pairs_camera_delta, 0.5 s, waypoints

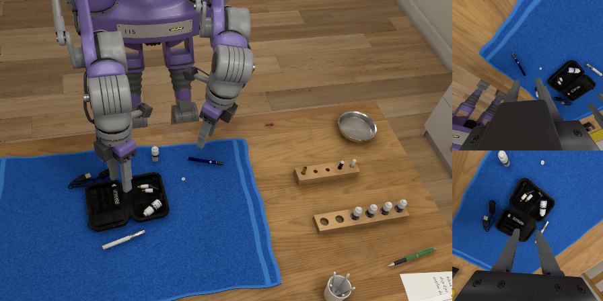R -230 65 970, -9 69 72, 72 54 -43, 35. L -48 -32 1051, -25 57 79, -46 65 -61, 35. Camera 946, 8 -61 -79

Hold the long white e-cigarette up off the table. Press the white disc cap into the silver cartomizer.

R: position x=+14 y=+95 z=+14 rotation rx=-4.1 ry=+12.8 rz=+13.1 grip=-11 | L: position x=-45 y=+72 z=+39 rotation rx=+5.0 ry=-11.5 rz=-11.1 grip=-11
